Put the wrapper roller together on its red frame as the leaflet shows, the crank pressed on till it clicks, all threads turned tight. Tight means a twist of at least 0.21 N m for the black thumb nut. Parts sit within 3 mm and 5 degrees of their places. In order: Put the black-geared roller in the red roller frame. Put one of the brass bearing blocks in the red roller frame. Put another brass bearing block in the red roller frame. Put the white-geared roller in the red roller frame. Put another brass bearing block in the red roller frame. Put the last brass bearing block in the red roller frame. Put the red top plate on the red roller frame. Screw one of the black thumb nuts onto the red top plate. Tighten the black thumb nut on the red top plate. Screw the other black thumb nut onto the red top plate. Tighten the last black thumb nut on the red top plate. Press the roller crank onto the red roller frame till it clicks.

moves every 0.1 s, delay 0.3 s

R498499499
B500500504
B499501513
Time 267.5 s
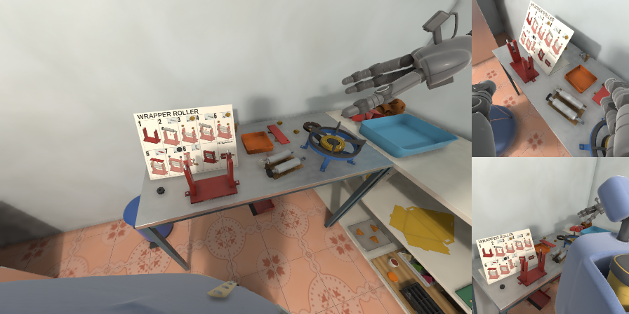C544 R572541351430562535546501589152t500408677i515590678m485590678e684505222

B499501526
B498502539
R498499501 B497503550
B497503560
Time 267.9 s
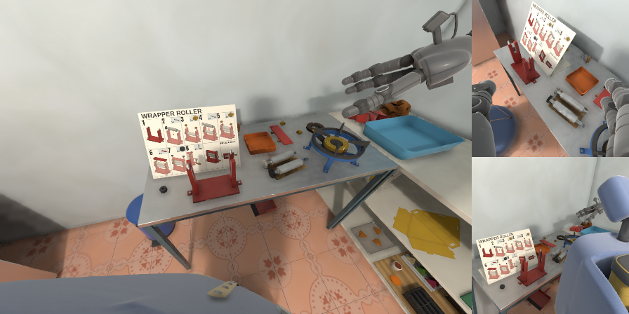C544 R572542351430562535546501589152t500408677i515590678m485590678e684505220

B497503567
B496504572
B496504574
B496504574
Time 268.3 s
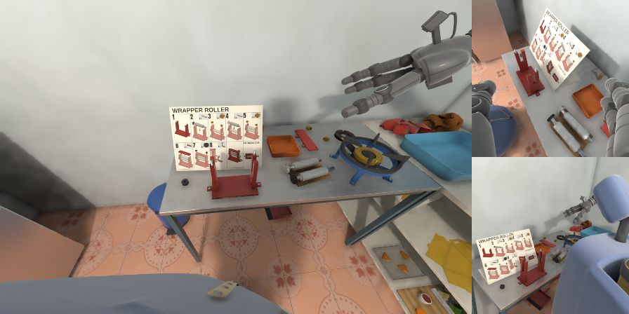C544 R572541351430562535546501589152t500408677i515590678m485590678e684505222

B496504571
B497503567
B497503559
B498503549
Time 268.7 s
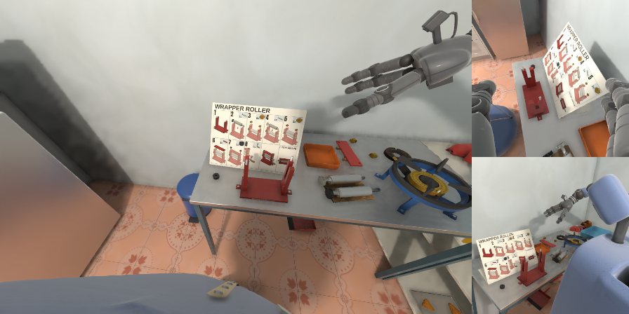C544 R572542351430562535546501589152t500408677i515590678m485590678e684505222

B498502538
B499501525
B499501511
hold
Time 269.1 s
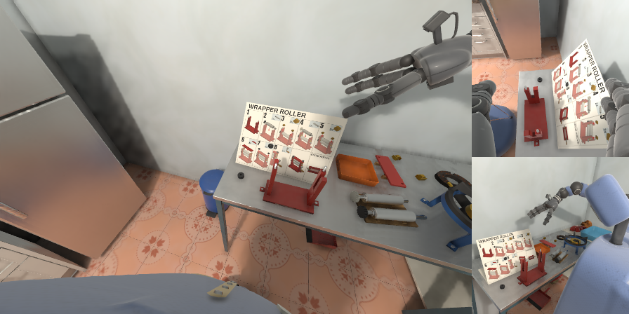C544 R572541351430562535546501589152t500408677i515590678m485590678e685505218

hold
hold
hold
R504497497499502500500t500506500i500494500m500494500
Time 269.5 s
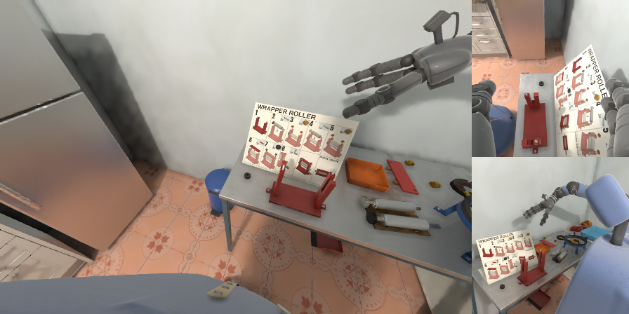C544 R572541351430562535546501589152t500408677i515590678m485590678e685505221

R511497492499505499500t500512500i500488500m500488500
R521509485496513499500
R528524481493522498500t500510499i500490499m500490499
R531531480491527499500t500507499i500489499m500489499
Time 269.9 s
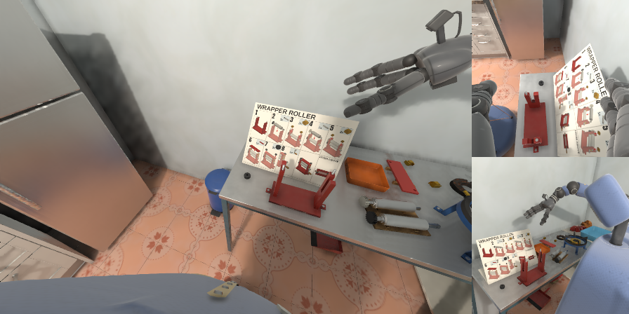C544 R574541350431563536548502588152t500411677i515587679m485587679e685505220

R530533482490528500500t500506500i500489500m500489500e504517467
R529535483487529501500t500506500i500488500m500488500
R528534483485531502500t500507500i500487500m500487500
R528534483484532503500t500508500i500488500m500488500
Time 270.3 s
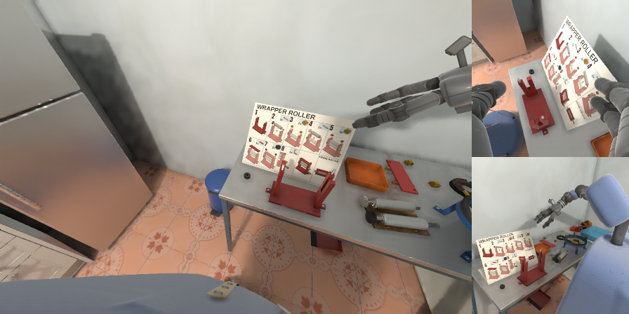C544 R587552343446568550574510566125t500424676i515572678m485572678e687513208

R529534483484532504500t500508500i500488500m500488500e500505492
R529535483485533504500t500508500i500488500m500488500e500502494
R528534483487534503500t500509500i500488500m500488500e501502497
R528534483489535503500t500509500i500488500m500488500e501503499
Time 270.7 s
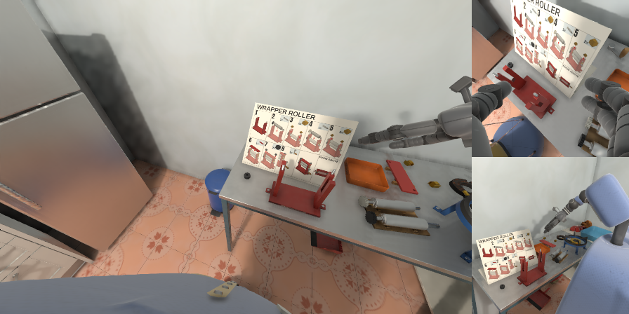C544 R601568336467577554594525522103t500432677i515558678m485558678e688517200

R529534484491536503500t500510500i500488500m500488500e501503501
R529534484493536503500t500510500i500495500m500495500e501503503
R528534484494536502500t500511500i500495500m500495500e502502507
R528535483495536502500t500512500i500497500m500497500e501501511
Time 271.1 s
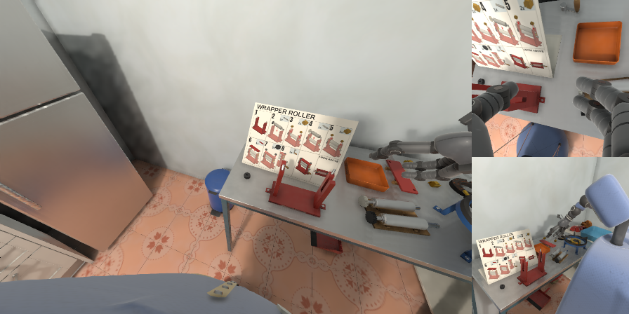C544 R617586328491585551587532462076t500444677i515542678m485542678e688519198

R529535484496536502500t500512500e501501513
R528534485495536503500t500507499i500493499m500493499e502499516
R527535485494536505500t500502500i500499500m500499500e500499521
R526536487492536505500t500507499i500495499m500495499e501497525
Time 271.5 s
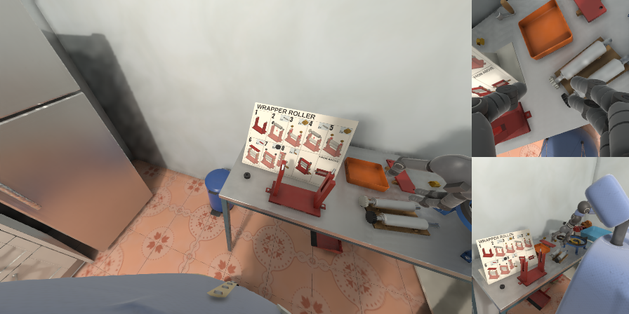C544 R629600321510589545558532425060t500456677i515538678m485538678e688519201

R524536489491534505500t500501500i500502500m500502500e501499527
R516531492492526504500e500500525
R508523495494517503500
R502512497497508501500
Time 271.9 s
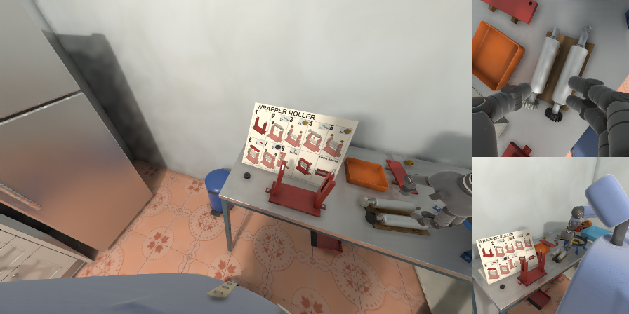C544 R642616315522594527508526404049t500463676i515534678m485534678e689518209

R500502499
hold
hold
hold
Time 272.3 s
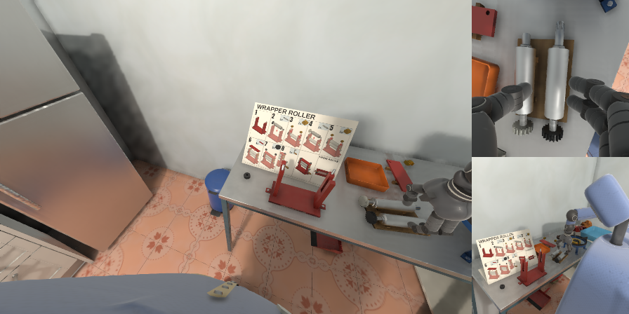C544 R646625313523596516486519403051t500462676i515536678m485536678e689518217

hold
hold
R498498499
R497497500
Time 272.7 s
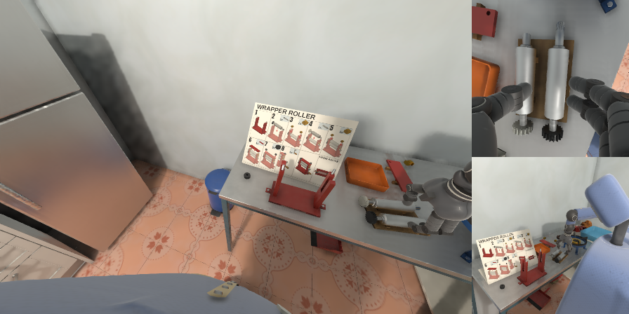C544 R646625313523596516486519403052t500462676i515536678m485536678e689518217

R497497500
hold
hold
hold
hold
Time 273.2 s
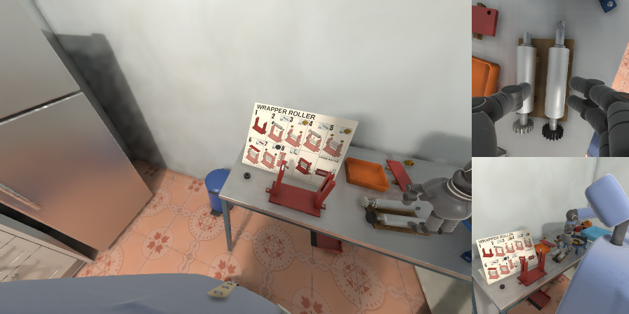C544 R645625313523596516486519403052t500462676i515536678m485536678e689518218

hold
Re501500498
hold
R498499500e502498499
Re502498499
R499499500e502496499
Re502497498
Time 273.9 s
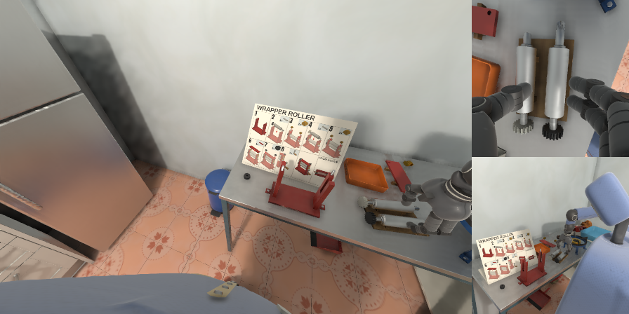C544 R645626313523596515486519403052t500462676i515536678m485536678e689518219

Re502496499
Re502495500
Re502494500
Re502494500
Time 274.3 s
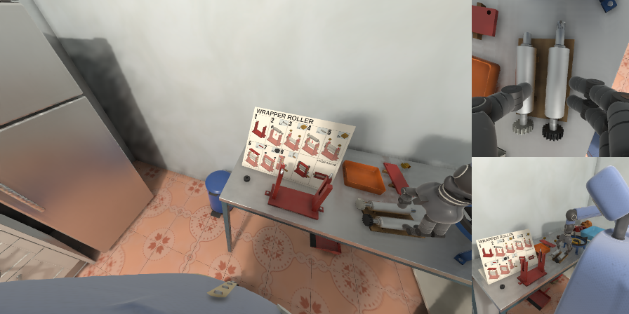C544 R645631313523596515486519403052t500462676i515536678m485536678e689520219

Re502493500
Re502492500
Re502492501
Re502491501
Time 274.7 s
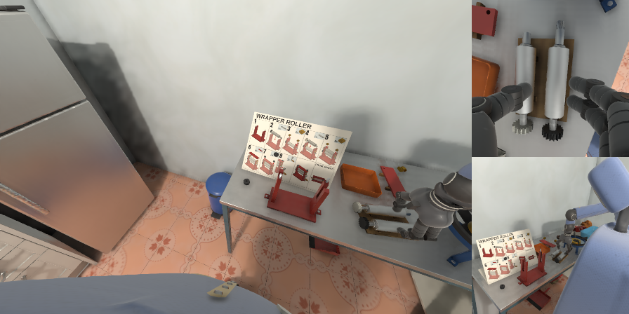C544 R645638313523596515486519403052t500462676i515536678m485536678e690522222

Re502491501
Re502491501
Re502491501
Re502491501
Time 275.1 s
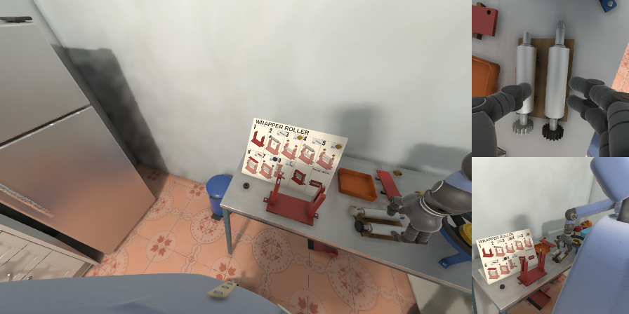C544 R645647313524596515486519403052t500462676i515536678m485536678e690526224

Re502491502
Re502490502
R498499500e502490502
Re502490501
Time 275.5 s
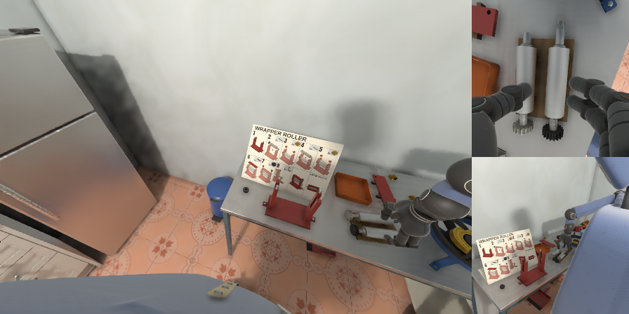C544 R645655313523596515486519403052t500462676i515536678m485536678e690530226

Re501490502
Re501492501
Re501493500
Re502494498
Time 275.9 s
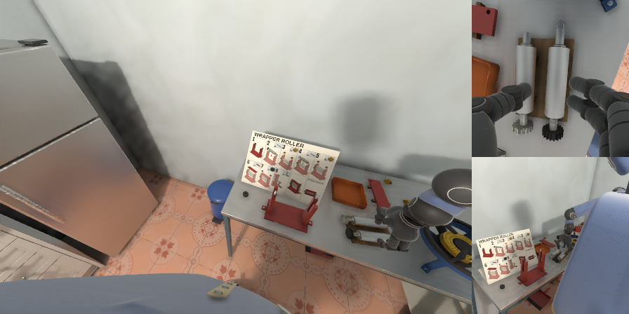C544 R645666313523596515486519403052t500462676i515536678m485536678e690534230

R498498499e502492500
Re501490502
Re501490502
Re501490502
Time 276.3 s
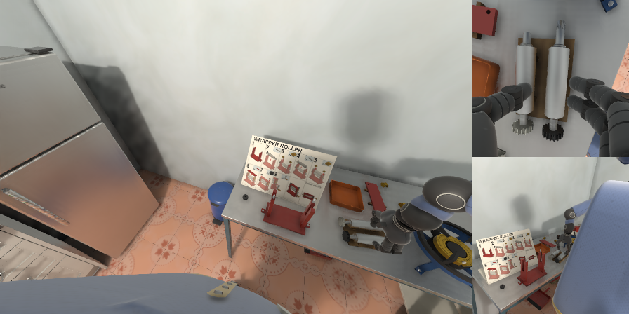C544 R645673313523596515486519403052t500462676i515536678m485536678e691538232

Re501490501
Re500491502
Re501494499
Re501496499
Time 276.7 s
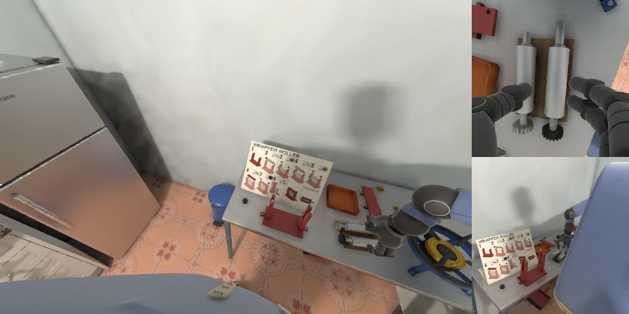C544 R645683313524596515486519403052t500462676i515536678m485536678e690543235

hold
R498498500e500495499
Re500495500
Re500495499
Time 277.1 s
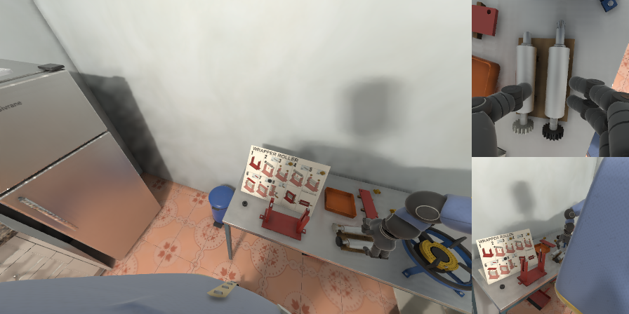C544 R645691313524596515486519403052t500462676i515536678m485536678e690547238

hold
hold
hold
R499497499
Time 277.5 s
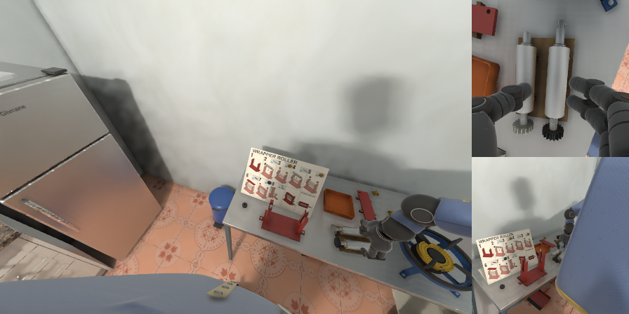C544 R645695313524596515486519403052t500462676i515536678m485536678e690548239

hold
hold
R499499500
R499504499500501500500
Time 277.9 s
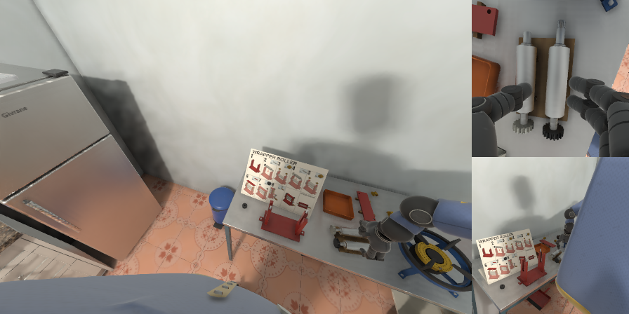C544 R645695313524596516486519403052t500462676i515536678m485536678e690549239

R499509498e502512495
R499514498e503520491
R499517499500500501500e502524488
R499518499e501525488
R499516499t500502500i500498500m500498500e501524488
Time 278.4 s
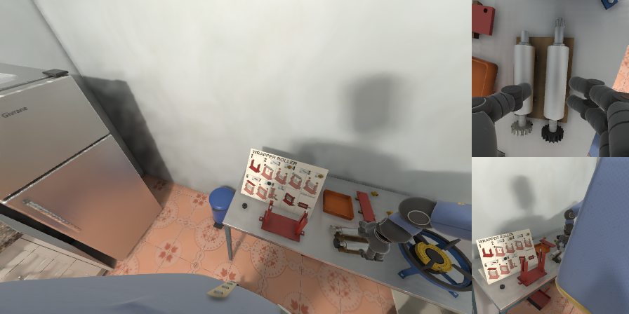C544 R645699312524596515485519403052t500462676i515536678m485536678e690554238

R498512499t500506499i500496500m500496500
R498507500t500502500i500498500m500498500
R498502500t500508498i500494499m500494499
Rt500499501i500501501m500501501
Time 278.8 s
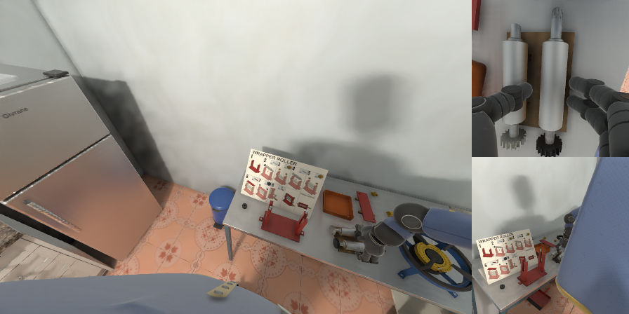C544 R645707312523596514485518403050t500463676i515536678m485536678e690563236

hold
Rt500501502i500498501m500498501
Rt500510500i500489500m500490500
R499499500t500508498i500493498m500494498
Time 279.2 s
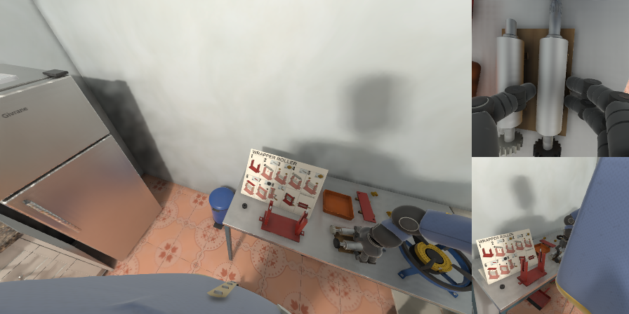C544 R645709312523596515485518403041t500468675i515532677m485532677e690564236

Rt500519494i500485496m500485496
Rt500529487i500477491m500477491
Rt500531486i500475491m500475491
Rt500531486i500474491m500474491
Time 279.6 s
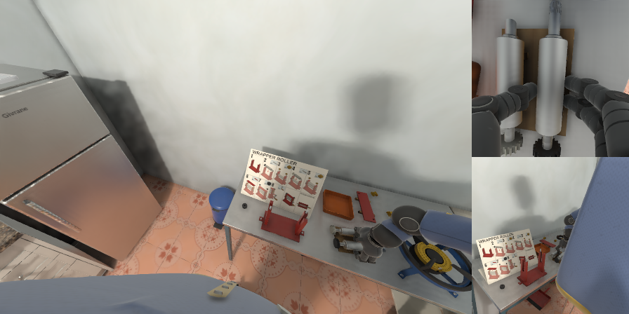C544 R645709312523596515485518403036t500471676i515529678m485529678e690564236

hold
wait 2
R499487499
R499474499501501500500
R499459500502502499500
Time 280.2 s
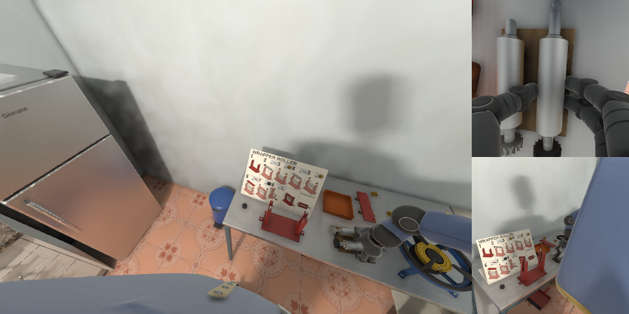C544 R645709312523596515485518403033t500473675i515528678m485528677e690564236

R497446499501502499500e504477485
R496442500501502499500e503475487
R494444501501503499500
R490447503501503499500
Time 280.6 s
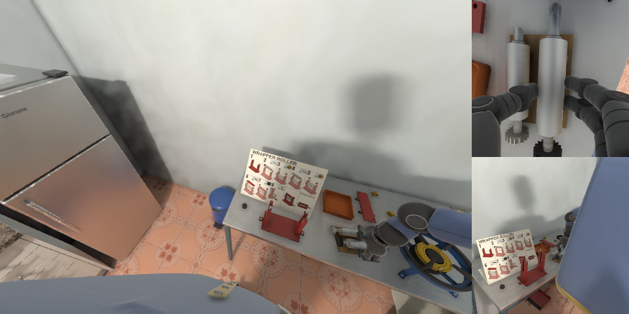C544 R645700312523596516484520403032t500473675i515528678m485528678e691560232

R482448506501502499500e499479508
R472454508501502499500e496479524
R464462512501503499500e494479535
R457472513501503499500e490482547
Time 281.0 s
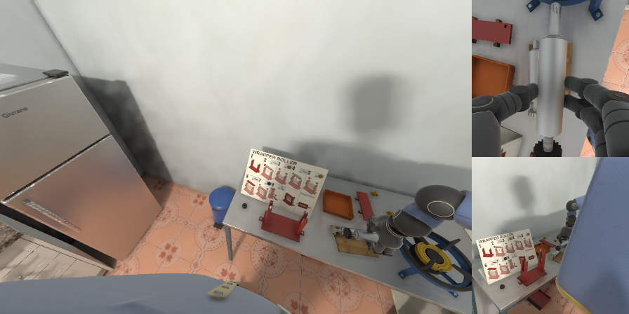C544 R643677313524595518481522405032t500473675i515528678m485528678e691550228

R453477515501502499500e485483557
R450485515501502500500e480487562
R448489516502502500500e475489565
R448492515502502500500e471492564
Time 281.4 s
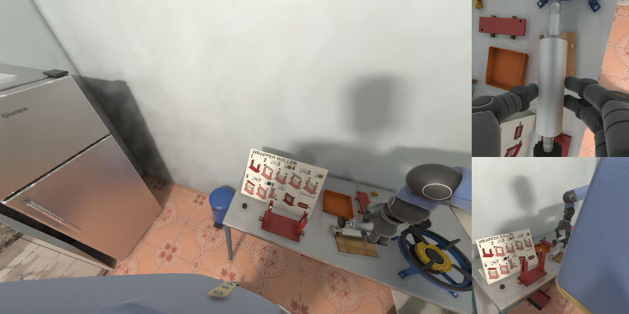C544 R629661317525595519477525406032t500473675i515528678m485528678e688541244

R449492515501502500500e467493562
R449491515501502500500e465493559
R449491515502502500500e461490557
R449491515502503500500e456487555
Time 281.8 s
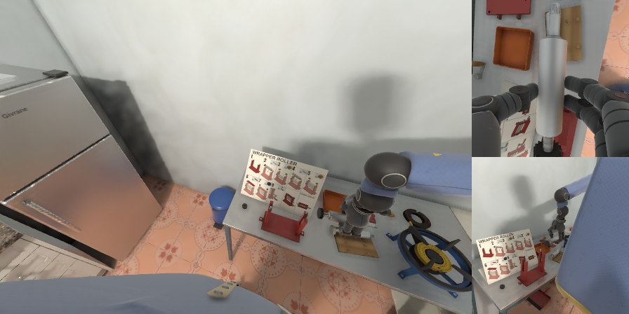C544 R605657325527594521474528408032t500473675i515528678m485528678e673535281

R449492515e452486551
R449494515501502500500e451488547
R450498514502502500500e452493543
R452507514502502500500e450502541
